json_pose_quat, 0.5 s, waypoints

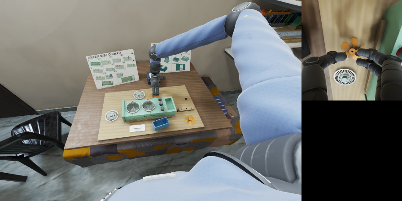R 791 -271 865, 0 0 -100, -98 18 0, 26, tips 0 -25 159, 15 23 160, -15 23 160. Base. Head -18 50. Camera 131 -30 1588, 61 -19 -77, -30 -95 0
{"arm": {"position": [0.791, -0.271, 0.865], "rotation": [0.001, 0.639, -0.769, 0.000], "gripper": 0.026, "thumb": [0.000, -0.025, 0.159], "index": [0.015, 0.023, 0.160], "middle": [-0.015, 0.023, 0.160]}, "base": [0.000, 0.000, 0.000], "head": [-0.307, 0.867]}

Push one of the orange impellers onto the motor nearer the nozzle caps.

{"arm": {"position": [0.791, -0.270, 0.832], "gripper": 0.025, "thumb": [0.000, -0.025, 0.158]}, "head": [-0.309, 0.867]}
